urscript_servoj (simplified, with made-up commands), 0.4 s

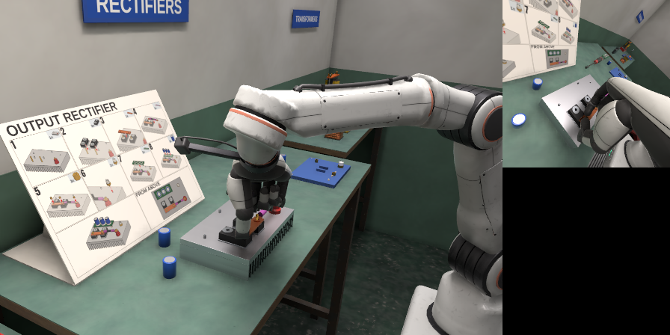R joints -51 18 75 -80 129 68, 489 324 73, 0 0 -100, 42 -91 0, 0, tips 24 51 155, 26 80 157, 10 64 89, -15 61 80, -31 59 72. Torso joints 256. Base. Camera 155 950 476, 43 -83 -36, -88 -48 6
servoj([-0.8913, 0.3175, 1.3138, -1.3925, 2.2433, 1.1813])
rq_move(255)
set_thumb([0.024, 0.051, 0.155])
set_index([0.026, 0.080, 0.157])
set_middle([0.010, 0.064, 0.089])
set_ring([-0.015, 0.061, 0.080])
set_little([-0.031, 0.059, 0.072])
set_torso([0.256])
set_base([0.000, 0.000, 0.0000])

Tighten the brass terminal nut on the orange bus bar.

servoj([-0.8937, 0.0939, 1.5957, -1.1692, 1.6998, 1.0528])
rq_move(248)
set_thumb([0.024, 0.050, 0.155])
set_index([0.026, 0.084, 0.157])
set_middle([0.009, 0.064, 0.099])
set_ring([-0.015, 0.058, 0.088])
set_little([-0.031, 0.057, 0.079])
set_base([0.000, 0.000, -0.0001])
